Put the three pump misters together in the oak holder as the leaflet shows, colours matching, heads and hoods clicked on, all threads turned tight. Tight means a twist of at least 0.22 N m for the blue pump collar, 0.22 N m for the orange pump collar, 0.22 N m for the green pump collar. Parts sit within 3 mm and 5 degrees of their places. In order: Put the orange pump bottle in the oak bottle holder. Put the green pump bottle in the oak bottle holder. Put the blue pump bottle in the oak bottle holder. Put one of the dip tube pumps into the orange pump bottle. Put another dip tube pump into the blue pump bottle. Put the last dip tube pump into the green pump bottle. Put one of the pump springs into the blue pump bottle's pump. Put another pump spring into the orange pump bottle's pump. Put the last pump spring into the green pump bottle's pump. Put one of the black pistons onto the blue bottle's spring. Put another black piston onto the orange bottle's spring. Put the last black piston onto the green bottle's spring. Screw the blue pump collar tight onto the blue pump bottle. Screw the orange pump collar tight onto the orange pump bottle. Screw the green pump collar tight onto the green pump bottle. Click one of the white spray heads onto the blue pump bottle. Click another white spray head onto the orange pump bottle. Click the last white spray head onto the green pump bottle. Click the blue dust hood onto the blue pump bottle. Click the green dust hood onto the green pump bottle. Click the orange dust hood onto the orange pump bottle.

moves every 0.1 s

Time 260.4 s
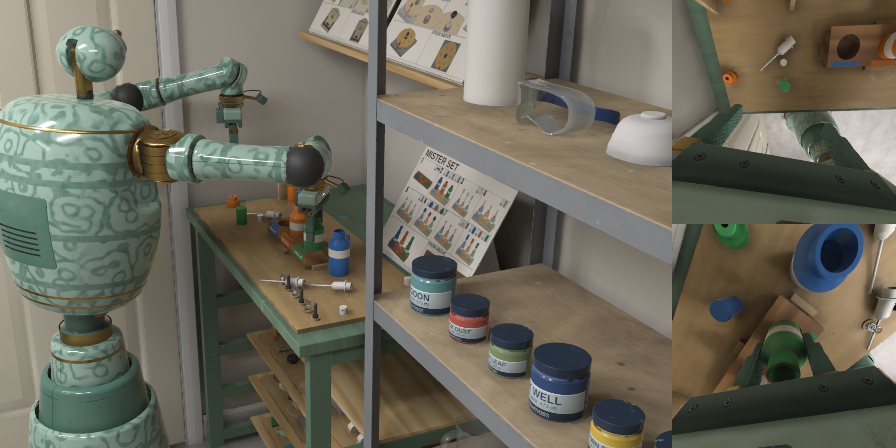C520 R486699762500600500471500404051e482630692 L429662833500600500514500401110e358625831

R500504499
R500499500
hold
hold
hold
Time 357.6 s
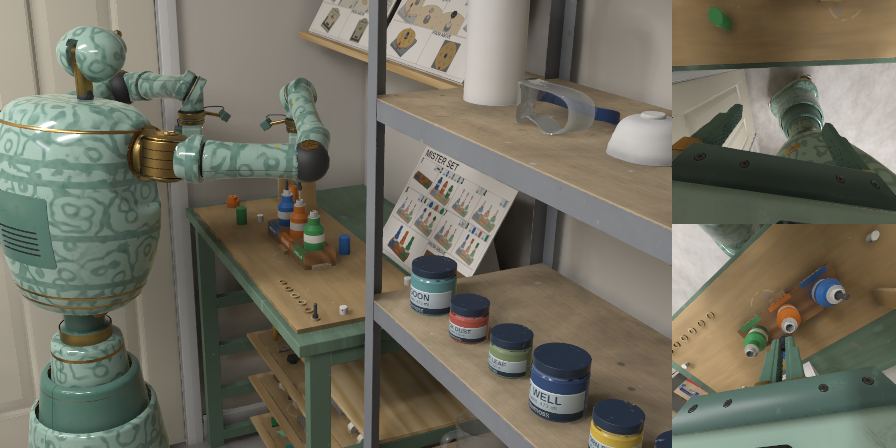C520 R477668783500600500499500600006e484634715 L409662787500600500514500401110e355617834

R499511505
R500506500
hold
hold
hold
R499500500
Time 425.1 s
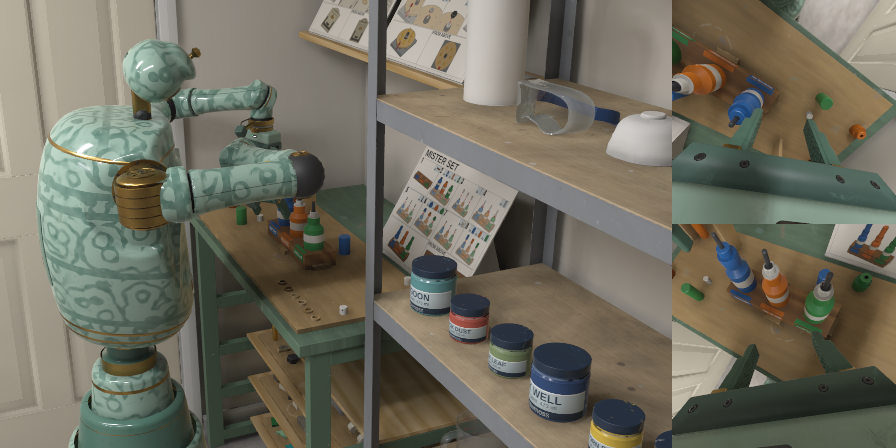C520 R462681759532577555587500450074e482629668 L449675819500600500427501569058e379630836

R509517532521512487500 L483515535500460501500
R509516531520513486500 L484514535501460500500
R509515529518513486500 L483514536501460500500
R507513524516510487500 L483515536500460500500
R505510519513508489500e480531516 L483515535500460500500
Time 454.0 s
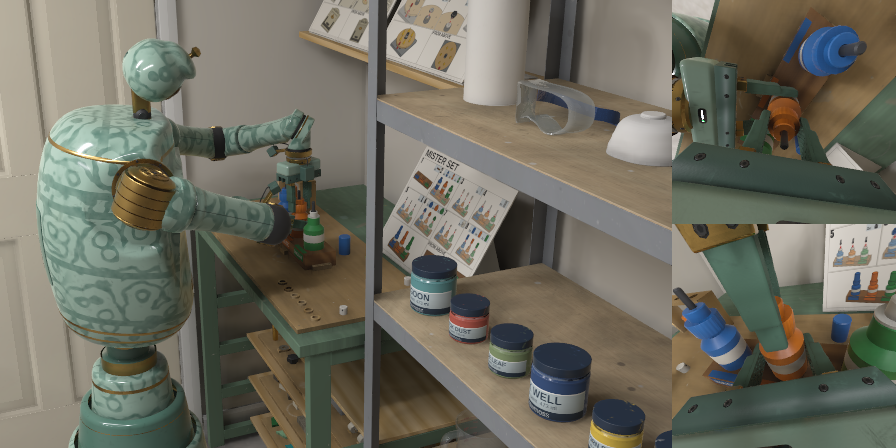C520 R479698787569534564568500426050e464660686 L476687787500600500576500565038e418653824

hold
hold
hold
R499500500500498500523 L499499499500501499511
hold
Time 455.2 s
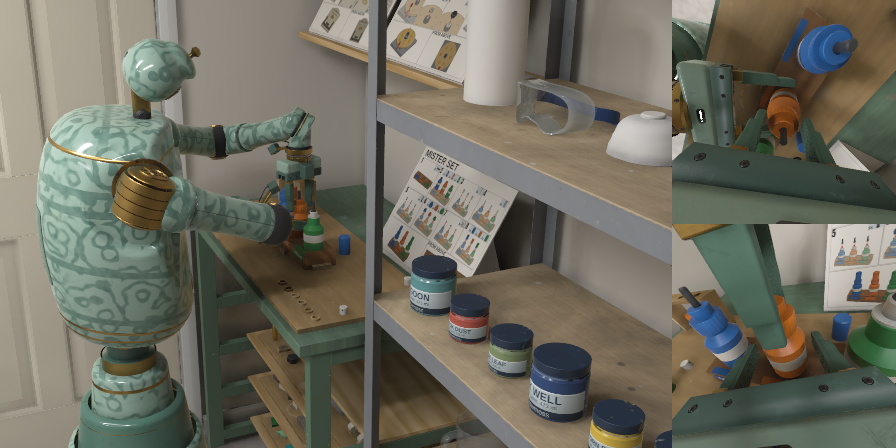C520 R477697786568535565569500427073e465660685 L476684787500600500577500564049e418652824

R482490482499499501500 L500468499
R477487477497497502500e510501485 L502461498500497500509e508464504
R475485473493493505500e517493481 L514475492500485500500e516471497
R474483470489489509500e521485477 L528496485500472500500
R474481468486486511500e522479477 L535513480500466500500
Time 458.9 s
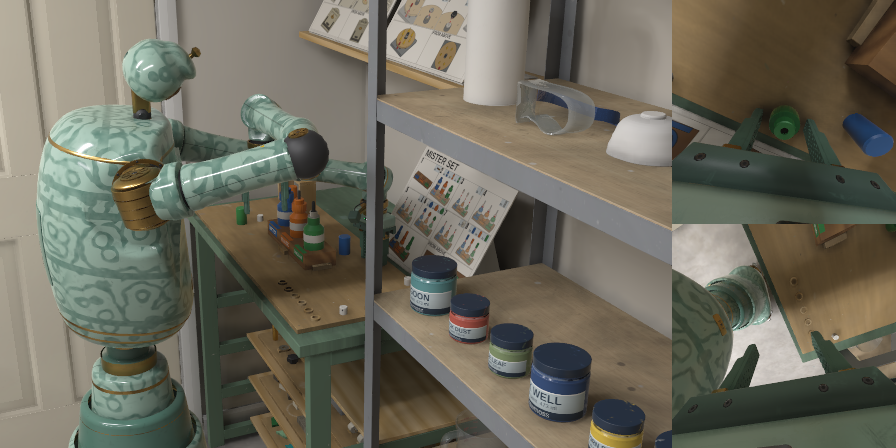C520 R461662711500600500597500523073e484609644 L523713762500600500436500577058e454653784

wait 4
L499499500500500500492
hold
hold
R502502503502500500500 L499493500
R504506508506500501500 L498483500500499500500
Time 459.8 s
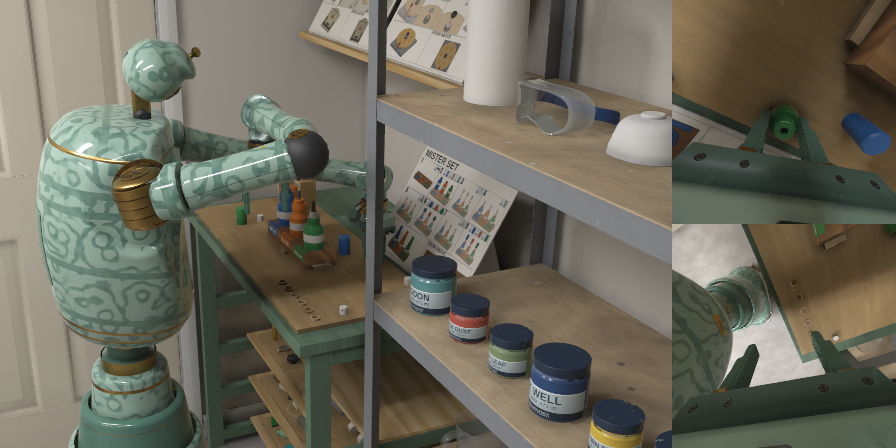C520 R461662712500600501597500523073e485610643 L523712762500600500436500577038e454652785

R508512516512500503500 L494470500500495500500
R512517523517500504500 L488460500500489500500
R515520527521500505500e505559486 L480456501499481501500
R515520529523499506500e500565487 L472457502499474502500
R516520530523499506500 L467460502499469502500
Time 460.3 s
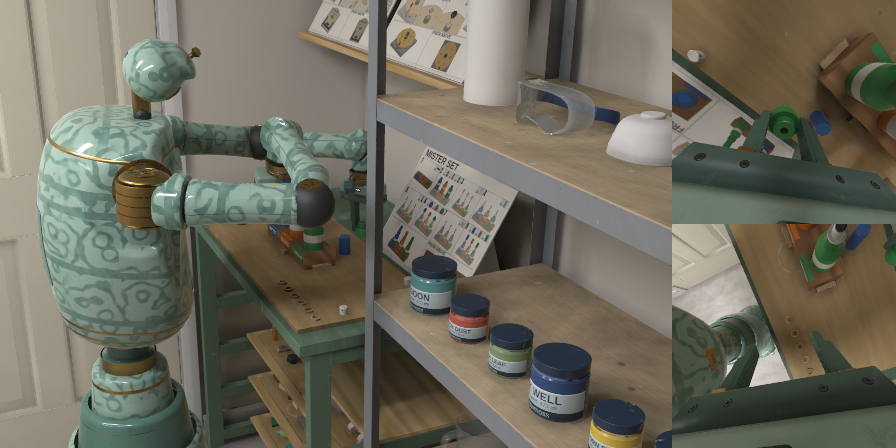C520 R468672724491594532597501523073e487636638 L515691763502600500417501556038e451643797

R516520530524500505500 L464463502499467502500
R517519530524501505500 L463465502499466502500
R517518529524500505500 L464465502500466502500
R517518529524500505500 L464466503500465503500
R518517528523500505500 L464471503499465502500
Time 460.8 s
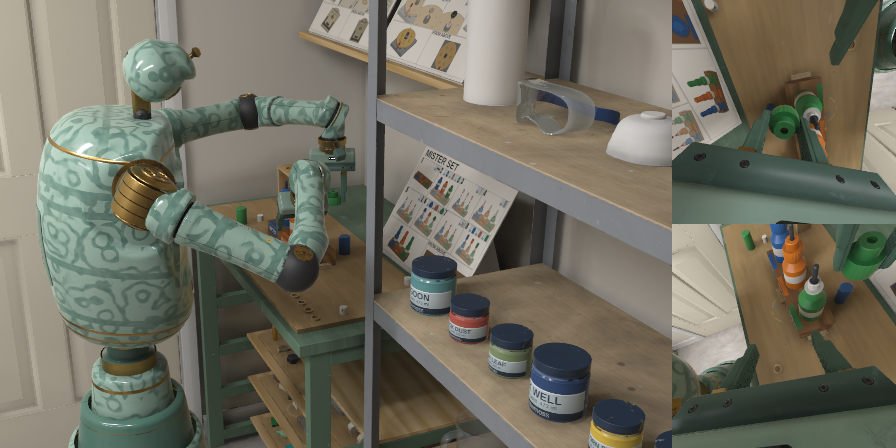C520 R478683740483571568597500524073e478666635 L496671764501600500400501495038e441626811

R518516528523500505500 L468483502499469502500
R516515527523501505500 L473496502500475502500
R515513521519501505500 L484505501500485501500
R512510516515501503500 L494508500500494501500
R508507512511501502500 L498506499
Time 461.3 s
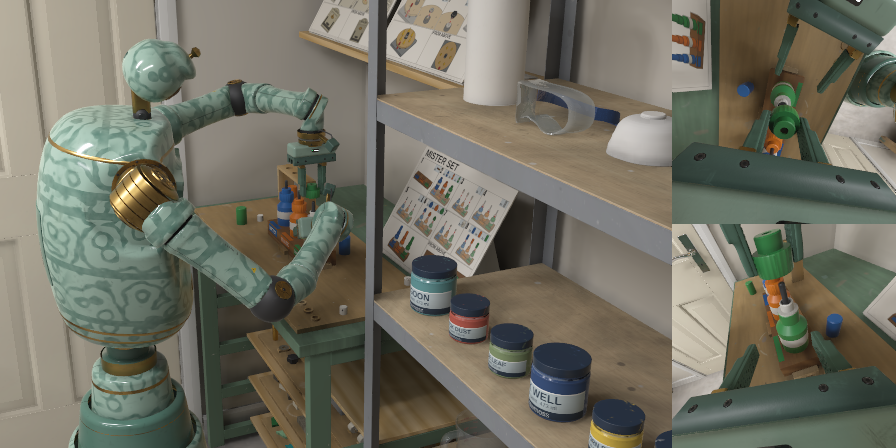C520 R487692752478541589597500524073e466683641 L485669765500600500409500459038e435620817

R505505508507501502500
R502502504504501501500
hold
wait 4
R499499500
hold
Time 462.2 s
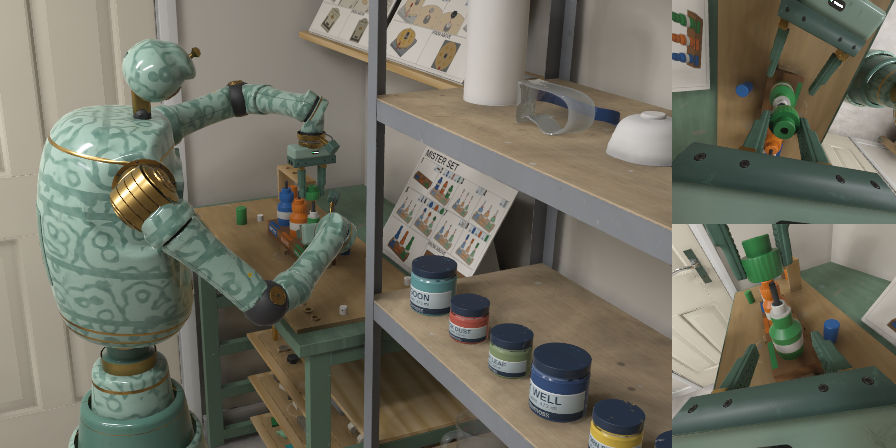C520 R488693754479534591597500523073e464686643 L485670764500600500409500459038e435620816

hold
R499502506 L502504501
R498505513 L503509501
R497507520 L502515501
R496508522 L500518500499500499500
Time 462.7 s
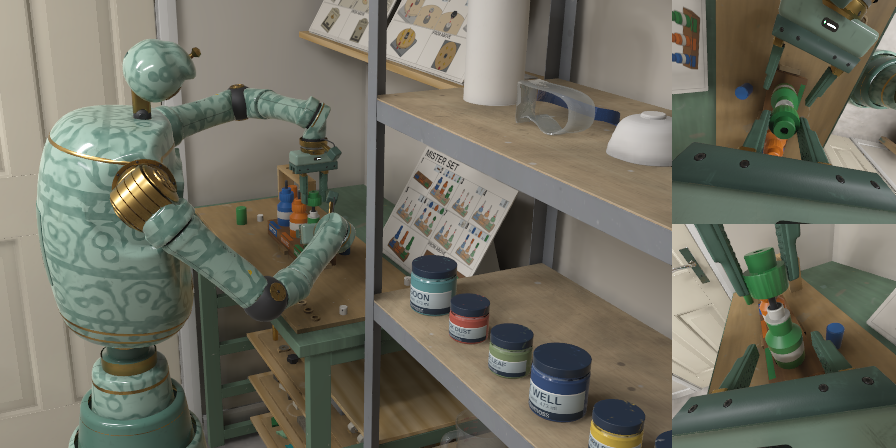C520 R487696761478534591597500523073e463686648 L486675765500600500409500458038e435623816

R497507518 L499516500
R498505512 L499510500
R498502506
hold
hold
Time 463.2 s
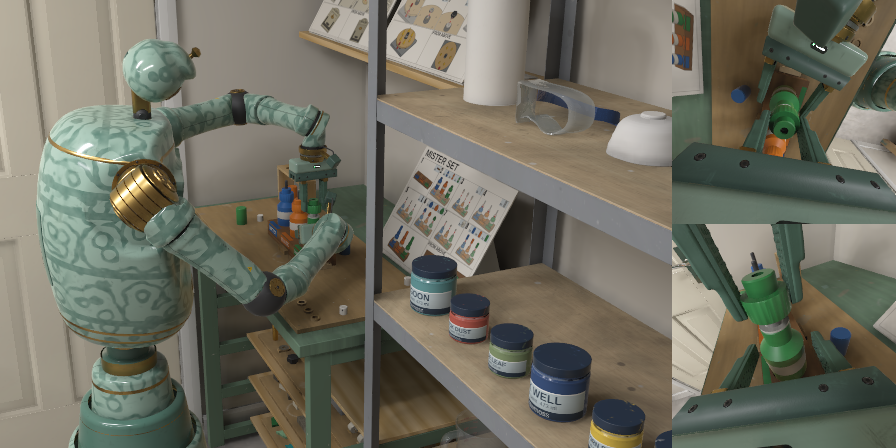C520 R486698765479534591597500523073e462686654 L486679765500600499409500458038e435626817

hold
hold
L500501500
hold
L499502499
L499504499501500500500
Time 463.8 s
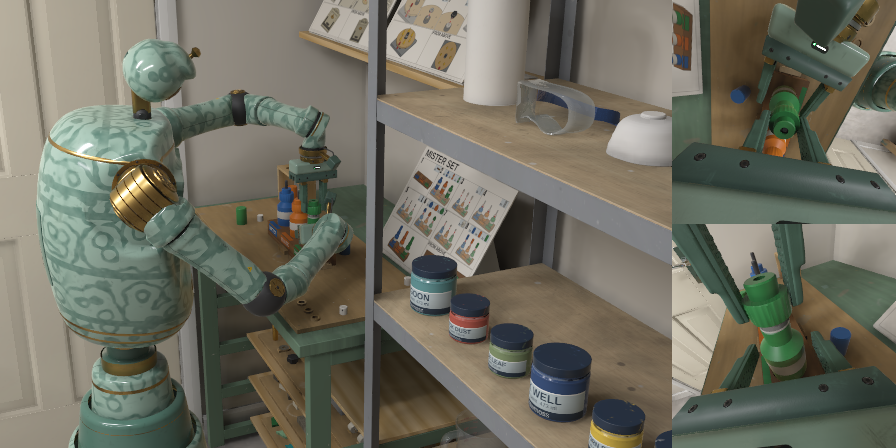C520 R486698765479534591597500523073e462686654 L486680765500600500409500458038e435627817

L499505500
L500504500
L500503500
L500502500
L499501500
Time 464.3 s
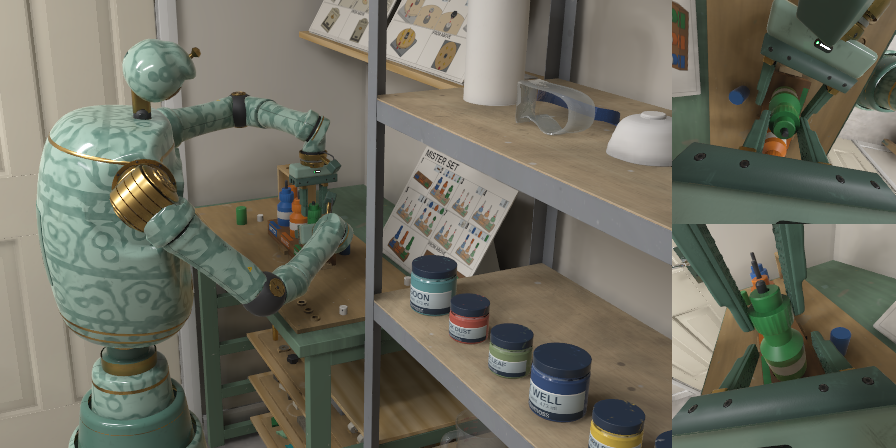C520 R486698765479534591597500523073e462686654 L486682765500600500409500458038e435628817

L499501500
hold
L500501499
L500501499
L499502500
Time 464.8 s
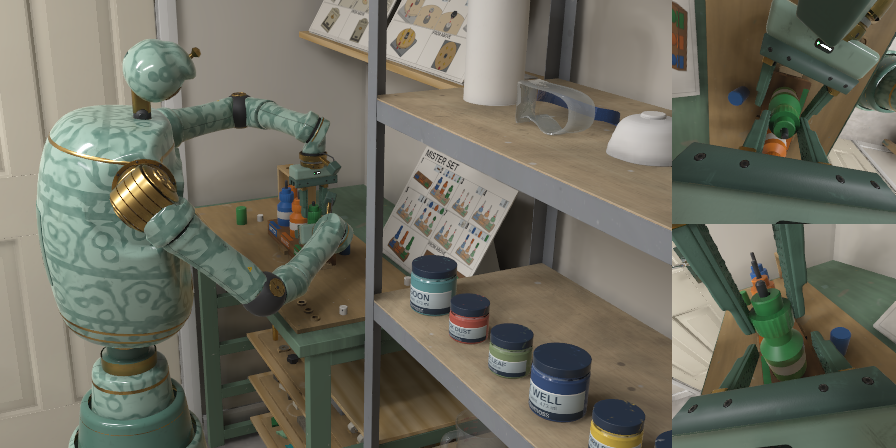C520 R486698765479534591597500523073e462686654 L486683765500600500409500458038e435628817

L499503500
L499504500
L500504500
L500504500
L500499500
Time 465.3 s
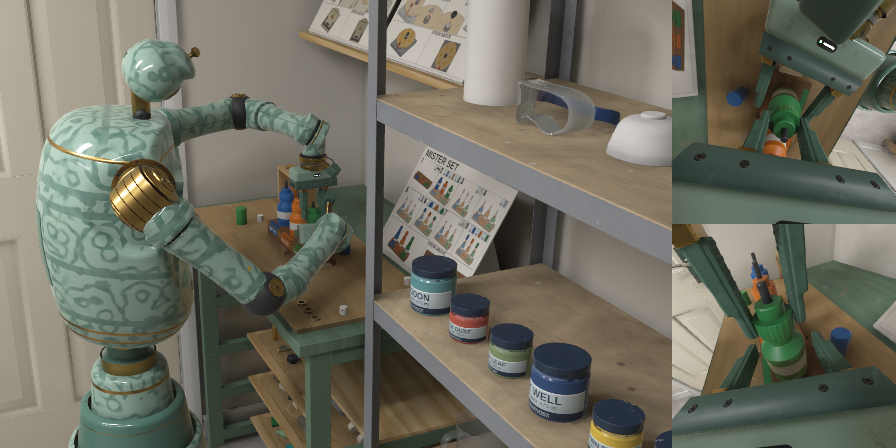C520 R486698765479534591597500523073e462686654 L486684765500600501409501458038e435629817

hold
hold
hold
hold
hold
R500500500500500500470
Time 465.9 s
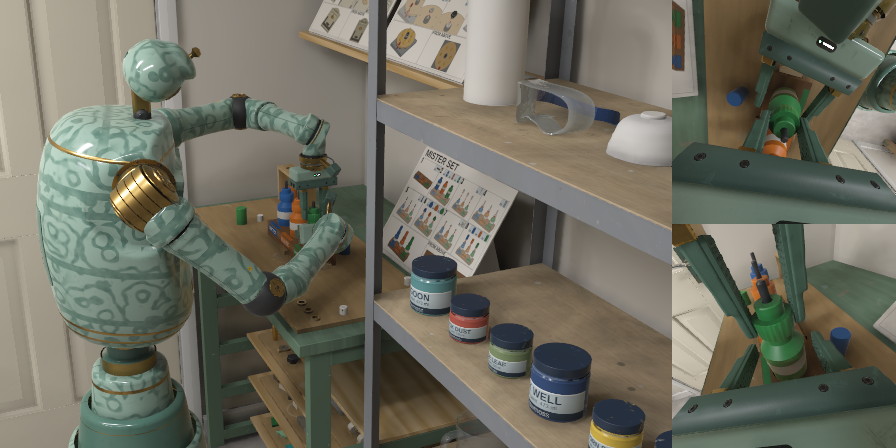C520 R486698765479534591597500523073e462686654 L486684765500600500409500458038e435629817

L499500499500504500500
R499499500 L499500499500521500500
L499500499500539500500
L499501499499548500500
R500499500500500500491 L499501499499549500500
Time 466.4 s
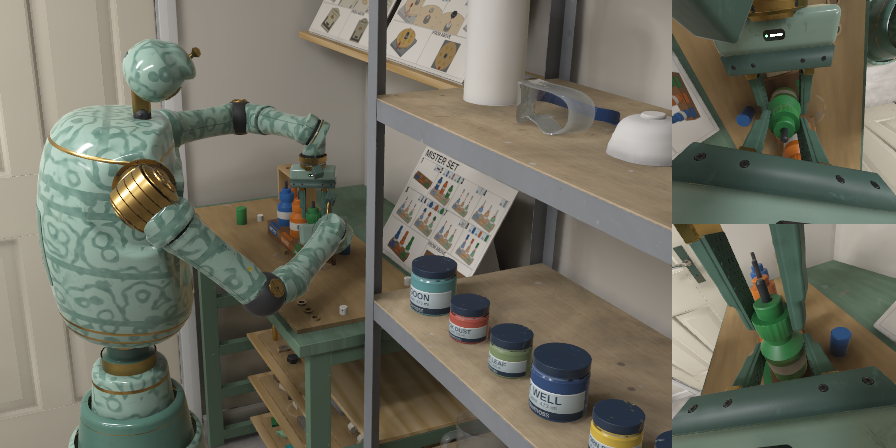C520 R486698765479535591597500523050e462686654 L486684765501600500401501517038e435633817

R500499500 L499501499500549500500
L499501499500549500500
L498501499500549501500
L498500499500549501500
L498500499500550500500
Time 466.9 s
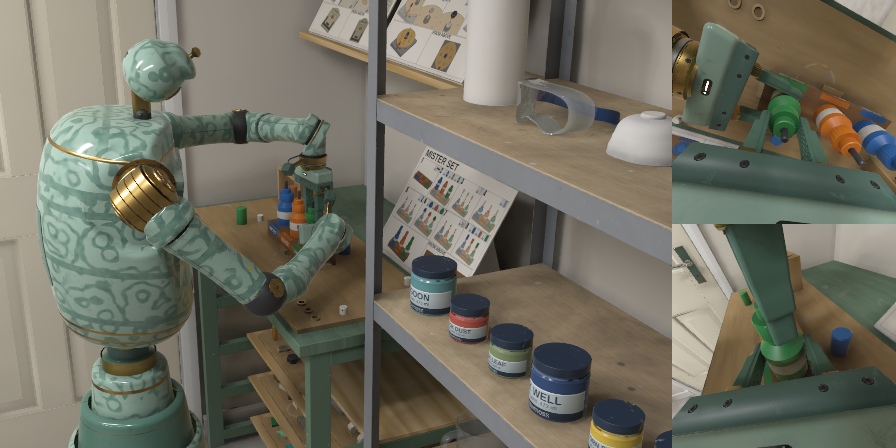C520 R486698765478534591597500523050e462686654 L486684765501600500455500589038e435639816

L498501499500550500500e501517496
L498501499500549501500
L499501499500549501500
L499500500500549500500
L498500500500549500500
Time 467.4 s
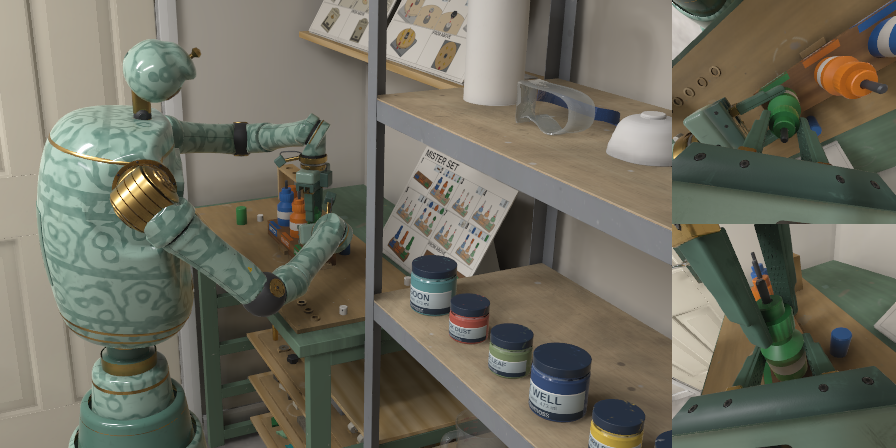C520 R486698765479535591597500523050e462686654 L486684765501600500546500589038e436647814

L498500500501550500500e501515493
L499500500501549500500
L499501500500549501500
L499501500500549501500
L499500500500549500500
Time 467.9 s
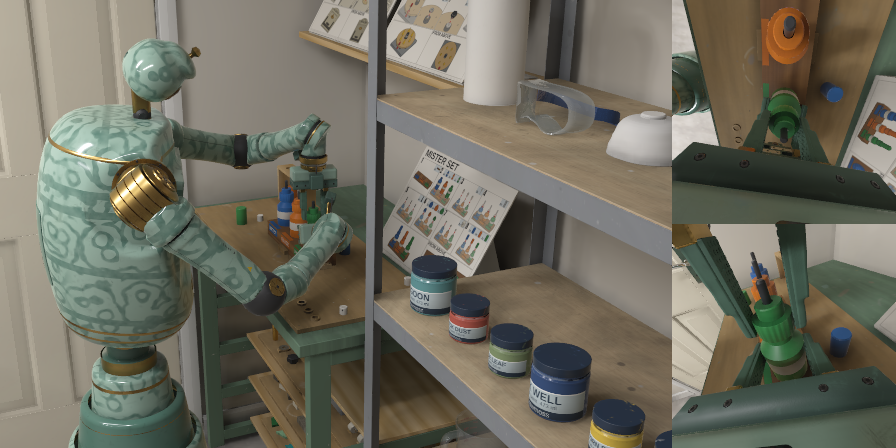C520 R486698765479535591597500523050e462686654 L486685765500600500599500514038e436655811

L499500500500545500511e501514492
L499500500500528500500
hold
hold
L499499499501496500500
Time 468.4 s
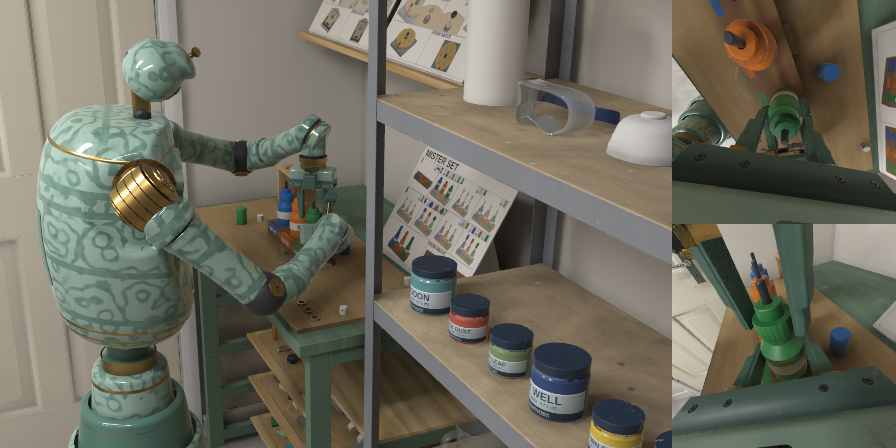C520 R486698765479534591597500523050e462686654 L486685765500600500598500481049e436659809

L499499499501477500500
L500500500500457500500
L500500501500448500500
L499499500500446500500e499486507
L499499500500447500500
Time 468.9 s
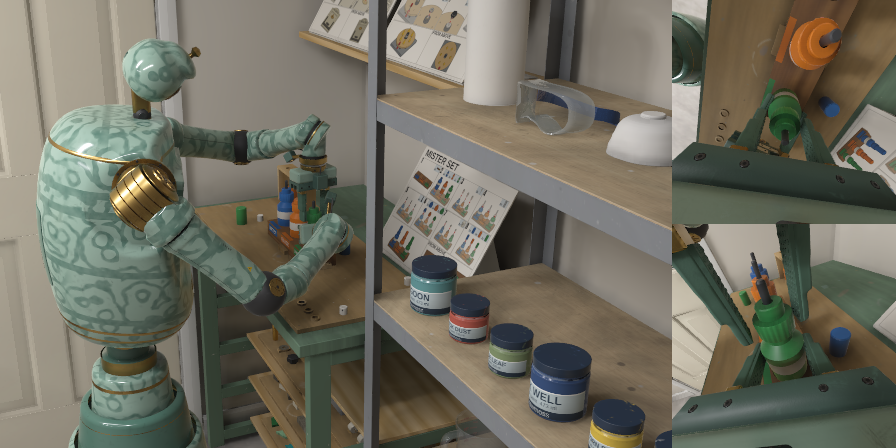C520 R486698765479534591597500523050e462686654 L485685765500600500579500561049e436652812

L500500500500447500500
L500499500500447500500
L500499500500447500500
L499499500500447500500
L499499500500447500500e500489503
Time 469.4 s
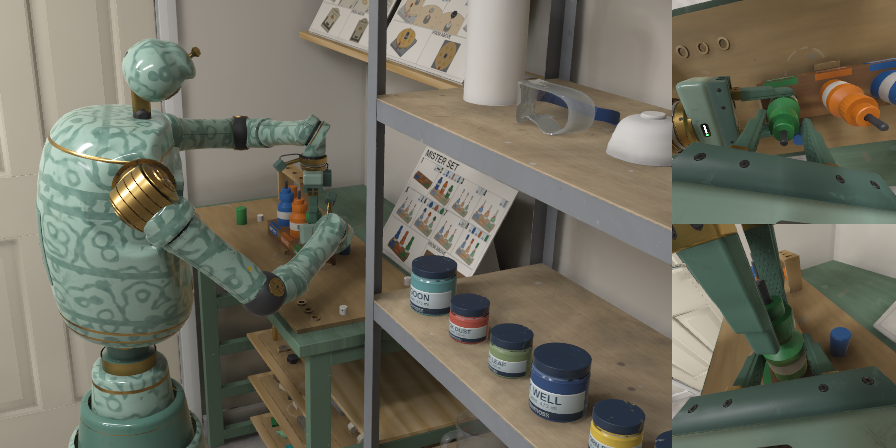C520 R486698765479534591597500523050e462686654 L486685765500600500488500599049e436643815

L500499500500447500500
L500500500500447500500
L499499500500447500500
L499499500500447501500
L500499500500447501500
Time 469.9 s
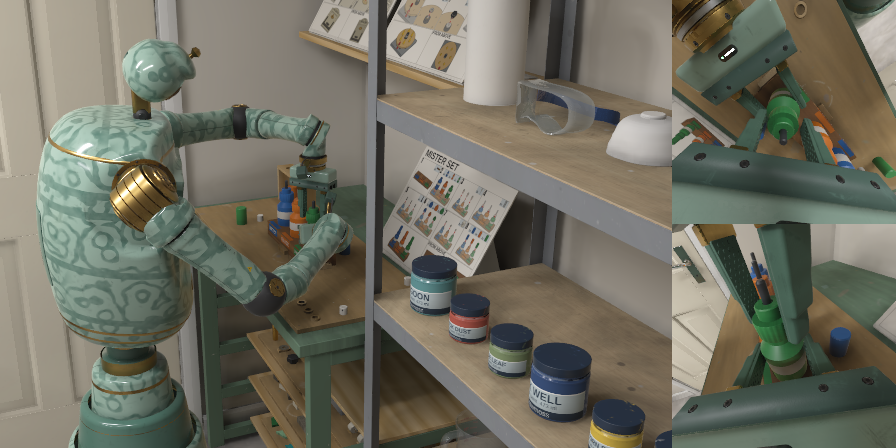C520 R486698765479534591597500523050e462686654 L486685765500600500409500542049e435636817

L500500500500447500500
L499500500500446500500
L499499500500446501500
L499499500500447501500
L500499500501447500500
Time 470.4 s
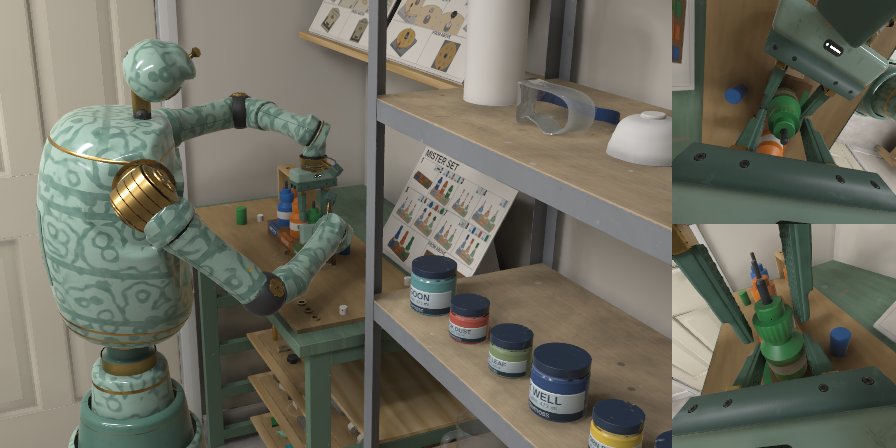C520 R486698765479534591597500523050e462686654 L486685765500600500418500443049e435628817

L500499500501447500500
L499499500500447500500
L499499500500447500500
L500499500500447500500
L500499500500447500500
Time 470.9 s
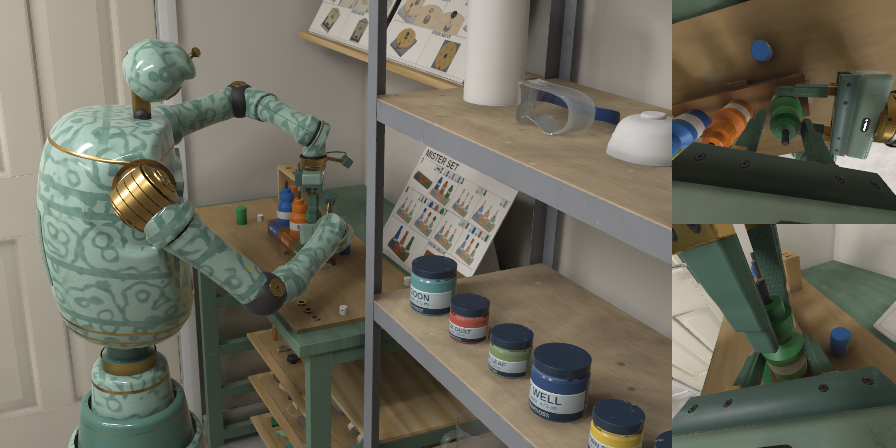C520 R486698765479534591597500523050e462686654 L486685765500600500506500400049e435621816

L499500500500447500500
L499500500500447500500
L499499500499450500500
L500499500499469500500
hold
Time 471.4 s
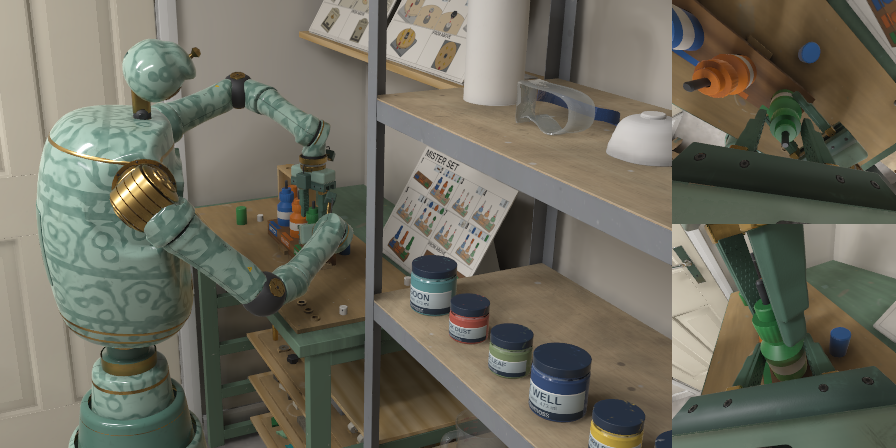C520 R486698765479534591597500523050e462686654 L486685765500600500575500434049e435615815

hold
hold
L499499499500500500483
hold
hold
hold
